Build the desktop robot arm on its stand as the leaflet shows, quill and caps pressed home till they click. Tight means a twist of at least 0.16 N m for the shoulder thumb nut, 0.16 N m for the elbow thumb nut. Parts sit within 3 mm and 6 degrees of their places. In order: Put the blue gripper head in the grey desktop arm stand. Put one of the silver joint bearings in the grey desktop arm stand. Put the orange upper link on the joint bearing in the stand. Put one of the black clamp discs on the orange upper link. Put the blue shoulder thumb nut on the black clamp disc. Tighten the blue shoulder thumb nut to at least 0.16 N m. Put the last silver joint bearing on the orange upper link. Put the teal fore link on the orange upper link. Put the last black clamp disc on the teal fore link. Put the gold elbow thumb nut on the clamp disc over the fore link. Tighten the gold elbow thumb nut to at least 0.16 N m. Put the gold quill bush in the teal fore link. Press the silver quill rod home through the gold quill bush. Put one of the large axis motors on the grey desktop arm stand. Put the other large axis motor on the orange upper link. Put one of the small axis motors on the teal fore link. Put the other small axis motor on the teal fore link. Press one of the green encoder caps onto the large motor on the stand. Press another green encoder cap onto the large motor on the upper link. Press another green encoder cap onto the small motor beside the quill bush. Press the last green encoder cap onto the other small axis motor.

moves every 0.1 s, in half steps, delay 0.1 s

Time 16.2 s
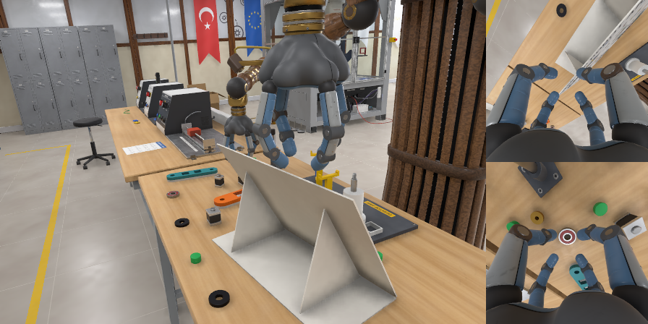C519 R493608572500600500417500444061t500460679i540500678m500541679r460500679e542515662 L523542378500600500460500592058t500539679i539500679m500462679r461500679e625487365

hold
R502498498
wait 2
R502502500m500499500r501500500
R502518498t500505500i496500500m500494500r505500500
R502536498
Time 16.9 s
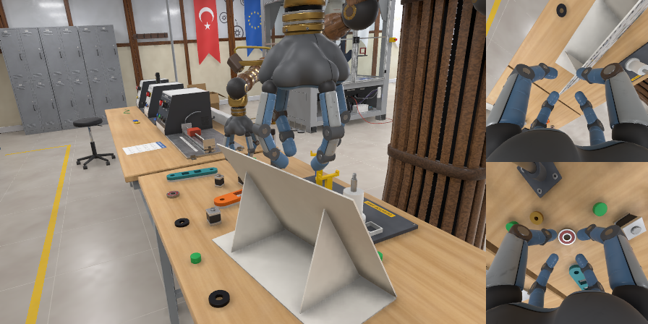C519 R493609572499600500417500444061t500460679i540500678m500541679r460500679e542515662 L523542378500600500460500592058t500539679i539500679m500462679r461500679e625487365

R502538500m500494500r505500500
R502532500500500500500t500505500i496500500m500494499r506500499
R502522500i496500501m500494500r505500500
R502512500t500504500i496500500m500495500r505500500
R502504500t500505500i495500500m500495500r504500500
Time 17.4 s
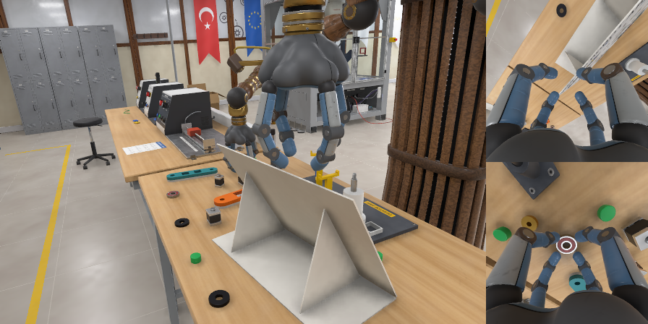C519 R493618572500600500417500444043t500468679i534500679m500531679r468500679e543520660 L523542378500600500460500592058t500539679i539500679m500462679r461500679e625487365

Rt500499500i494500500m500494500r505500500
R502500500t500499500m500499500r500501500
Rt500501499i499500499m500497499r502500499
Rt500508497i493500496m500491495r509500496
Rm500491496
Rt500506498
hold
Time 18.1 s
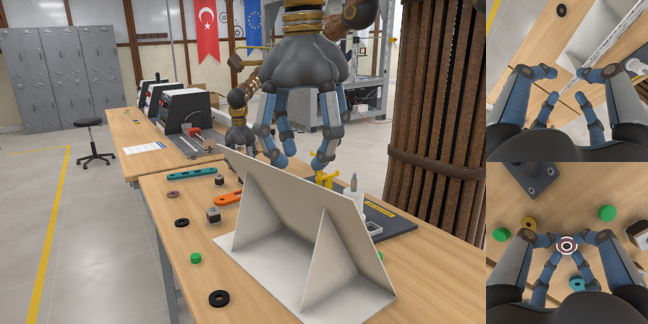C519 R493618572500600500417500444038t500470678i530500678m500528679r471500679e543520660 L523542378500600500460500592058t500539679i539500679m500462679r461500679e625487365

Rr507500497
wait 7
Ri496499499
hold
hold
hold
hold
hold
R502496500
R504478499
R507456497t500502499i496501498m500495498r504500498e489476502
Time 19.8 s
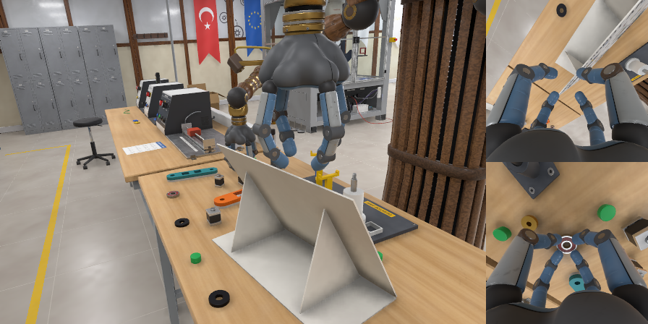C519 R493617572500600500417500444030t500473677i527499677m500524677r475500677e543520660 L523542378500600500460500592058t500539679i539500679m500462679r461500679e625487365

R515432484t500503499i494501497m500496498r505500498e482466501
R526420466t500503499i494501498m500496498r505500498
R529438461t500498502i503500503m500503503r496500503
R516472476t500499503i503500504m500503504r497500504
Ri502500504m500502504r498500504
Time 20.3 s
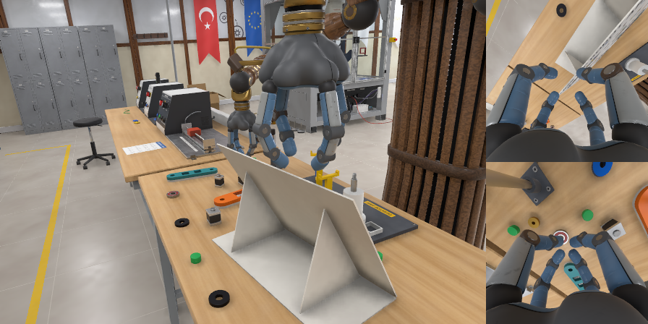C519 R497601566499600500417499444022t500477676i521500676m500519675r480500675e540514660 L523542378500600500460500592058t500539679i539500679m500462679r461500679e625487365

Rt500503501i497500501m500498501r502500501
Rt500505500i495500500m500495500r505500500
Rt500505500i494500500m500495500r505500500
Rt500505500i495500500m500495500r505500500
Rt500505500i494500500m500495500r505500500
